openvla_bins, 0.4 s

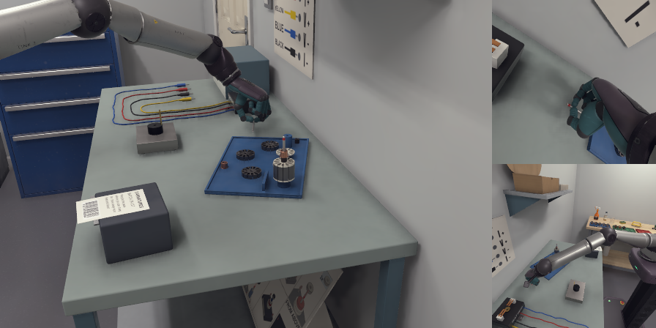R 24 -109 1308, 3 95 32, 100 -1 -7, 0, tips 18 37 105, 20 52 107, 7 45 64, -10 42 58, -22 41 52. Base. Camera 469, -4 -91 -42

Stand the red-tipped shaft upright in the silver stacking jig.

127 121 125 128 128 128 0 128 128 128 128 128 128 128 128 128 128 128 128 128 128 128 128 128 128
